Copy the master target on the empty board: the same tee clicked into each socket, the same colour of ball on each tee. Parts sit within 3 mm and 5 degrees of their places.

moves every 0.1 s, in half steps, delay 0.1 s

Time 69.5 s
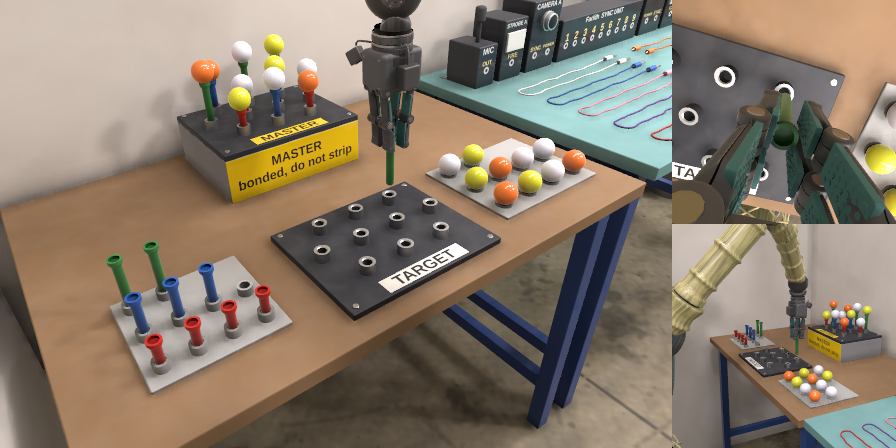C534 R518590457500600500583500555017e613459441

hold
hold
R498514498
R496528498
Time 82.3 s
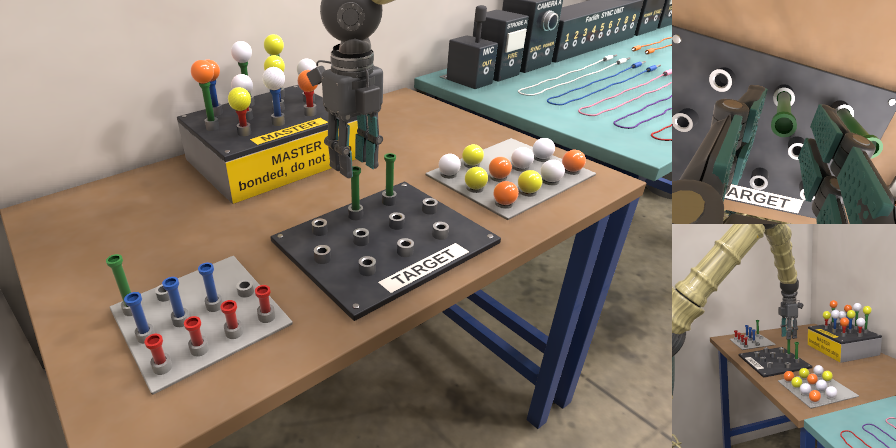C534 R502592446500600500583500555039e597461435

R430470451e453502473
R413488441e434514471
R411498441e428520468
R411502439e426524464
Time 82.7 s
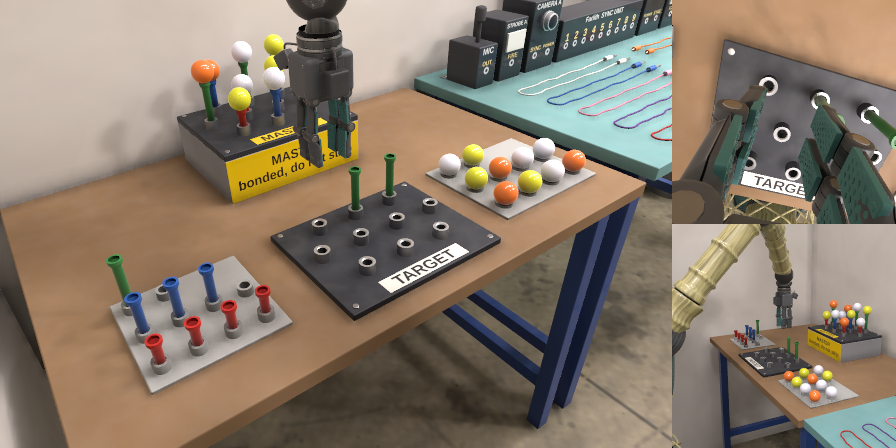C534 R488585437500600500583500555039e589460429

R411504439e426526464
R409504438e425528462
R409504438e427532460
R411504437e429536460
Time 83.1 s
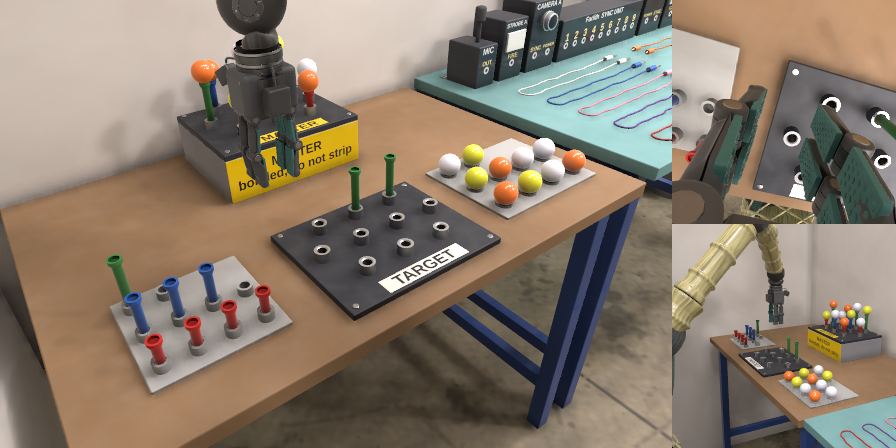C534 R469586425501600500583499555039e572466421

R411506437
R411506439
R411506439
R411504439
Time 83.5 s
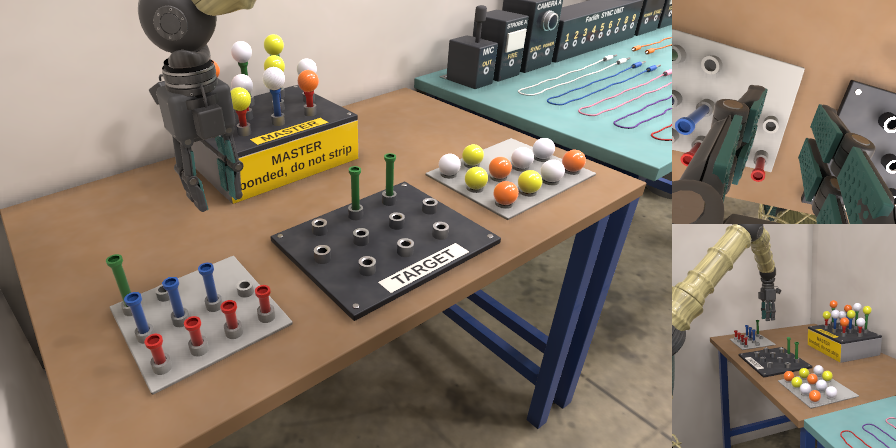C534 R449587412501600500583499555039e556474412

R413506441e435556459
R419508445
R428512452
R441512460
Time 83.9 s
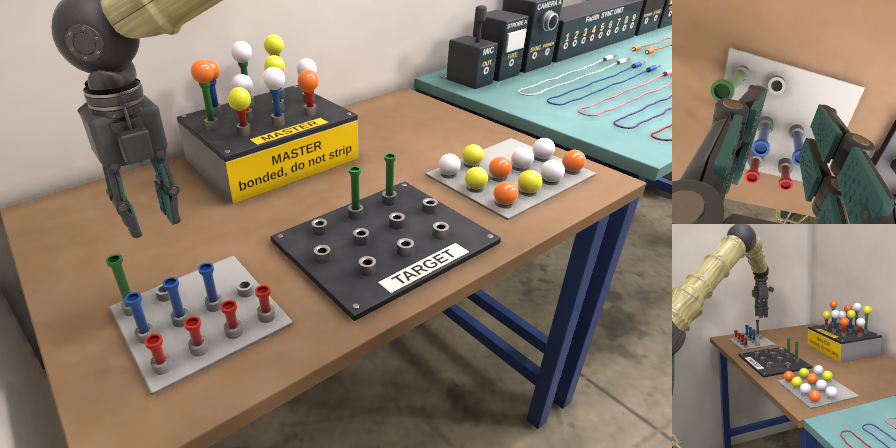C534 R430588400501600500583499555039e542486402

R457514471
R474514485
R487514493
hold
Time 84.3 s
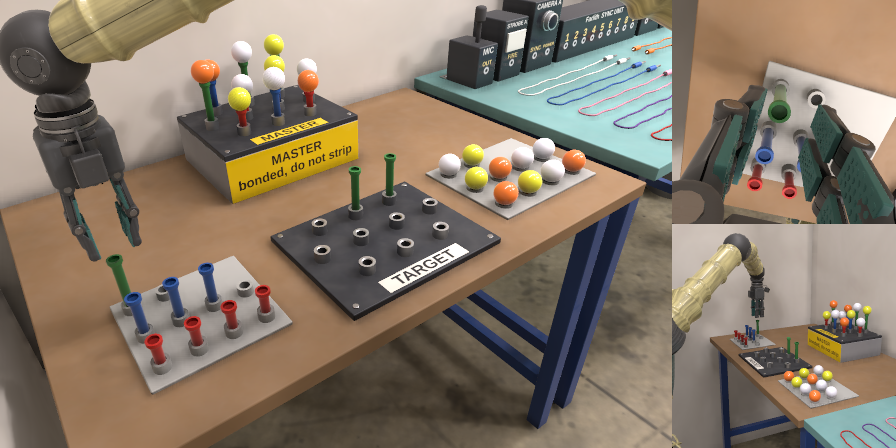C534 R420591393501600500583499555039e534495396

R500504498
hold
hold
hold
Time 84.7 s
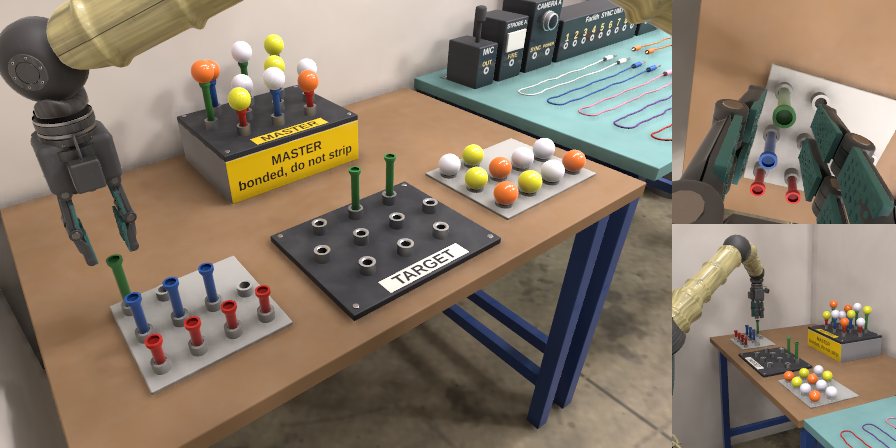C534 R419592393500600500583500555039e534496395

hold
R500500502
hold
R502500502
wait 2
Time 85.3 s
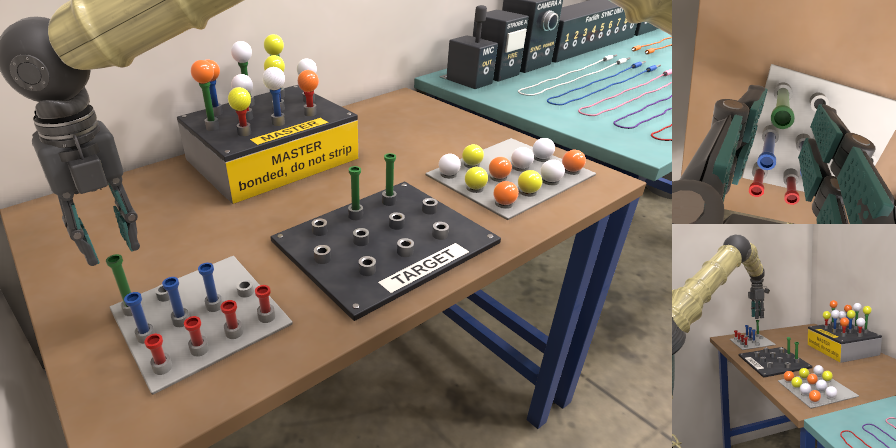C534 R419592393500600500583500555039e534496396

hold
R498512498
R500524498
R500534498
R498534498
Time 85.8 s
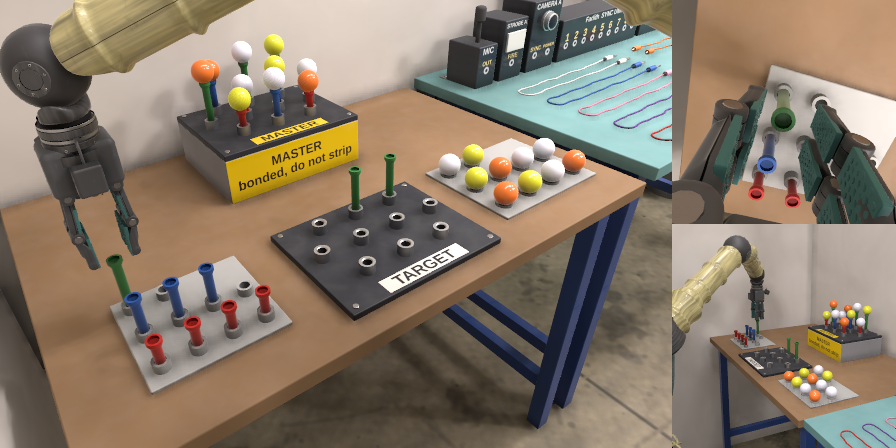C534 R419595393500600500583500555039e533497396

R500526498
R500516500
R500506500
R500502500
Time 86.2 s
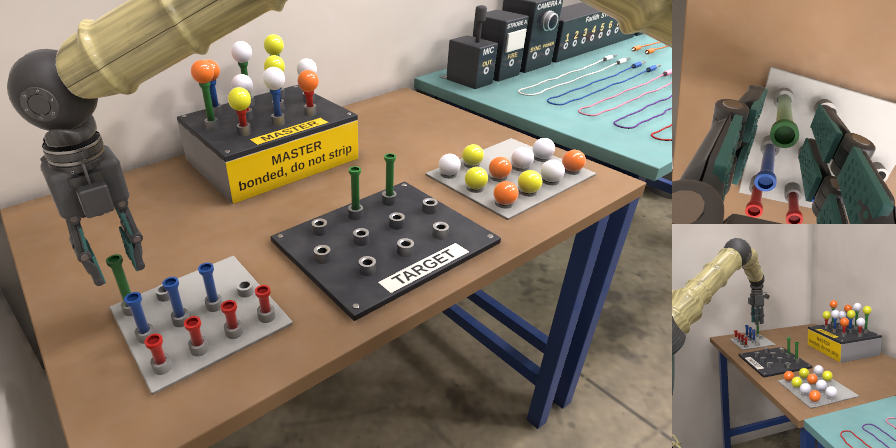C534 R419601393500600500583500555039e532499396

R500500500500500500461
hold
hold
hold
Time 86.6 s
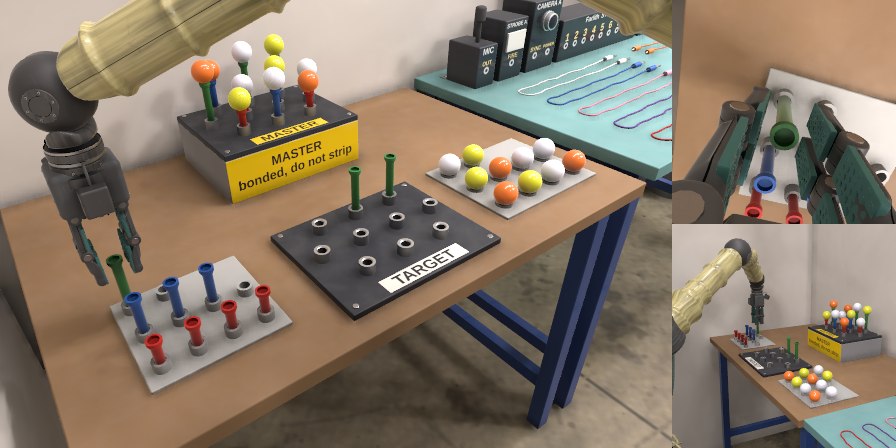C534 R419601393500600500583500555023e532499396

hold
hold
R500484498
R502466500e509486507
R506450501
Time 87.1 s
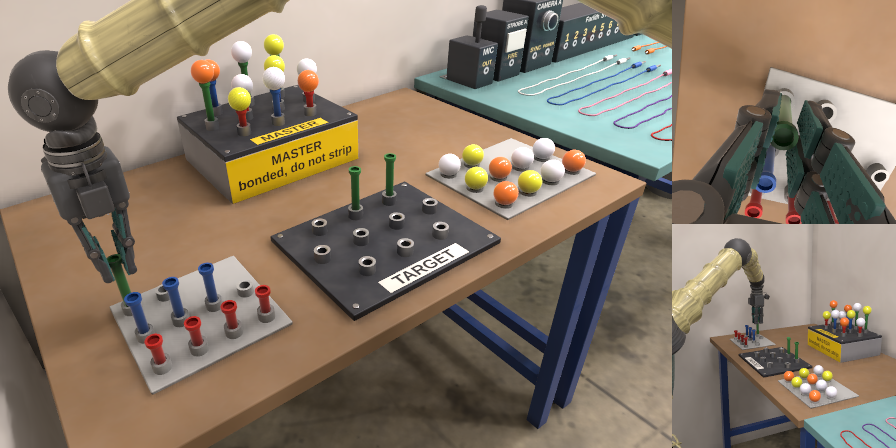C534 R419600393500600500583500555017e532499395

R517448506
R544458515
R573474526
R592484534
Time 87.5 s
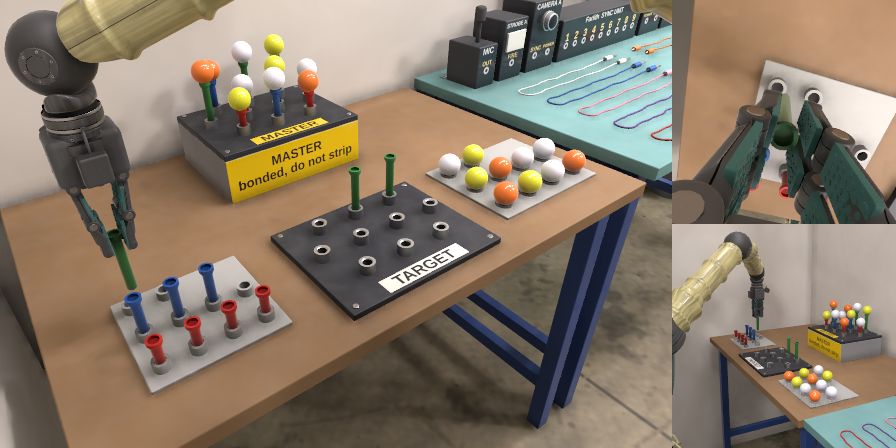C534 R423590394500600501583500555017e537491398

R599490537e569432545
R601496537
R603498537
R603498539
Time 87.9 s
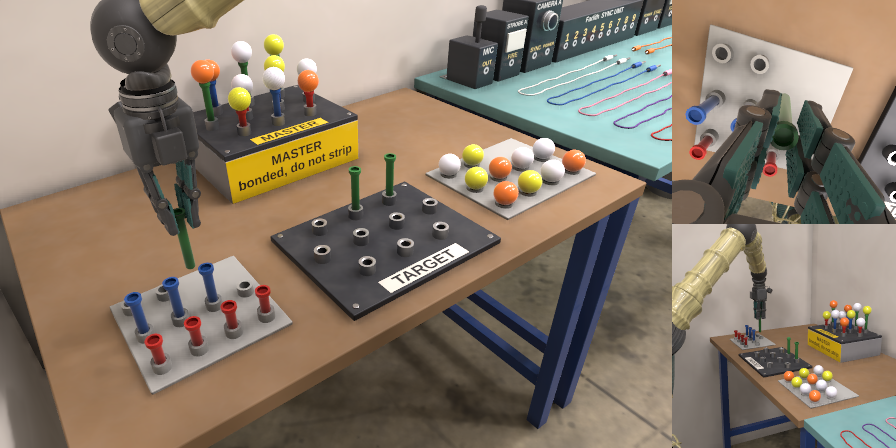C534 R444588401499600500583501555017e552475406

R601498539e571454538
R601498539
R599500537
R592502534
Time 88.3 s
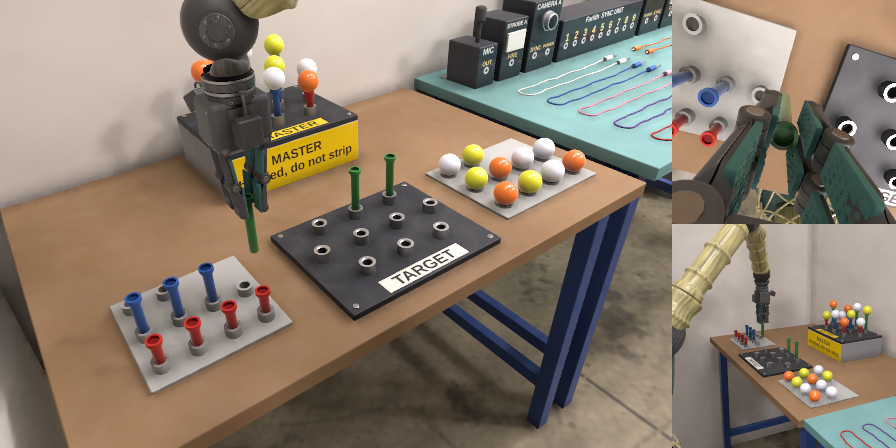C534 R466588409499600500583501555017e568464413

R580504529
R563508525e543484523
R548512519
R529514511
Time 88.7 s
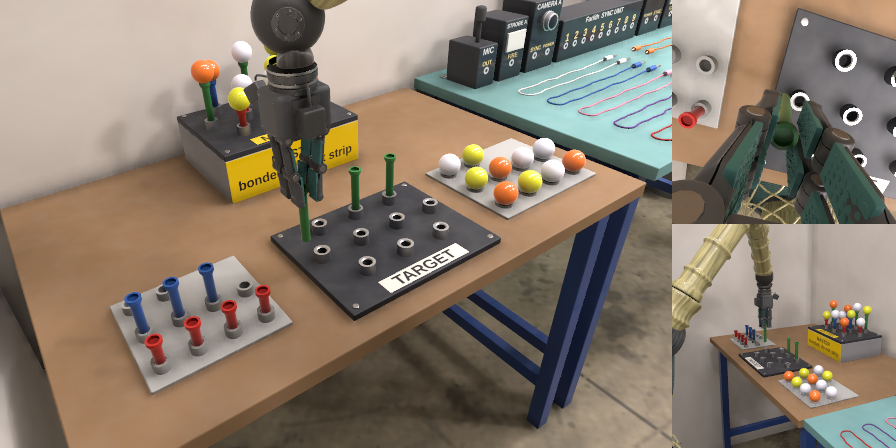C534 R484589415500600500583500555017e580458418

R515512504
hold
hold
hold
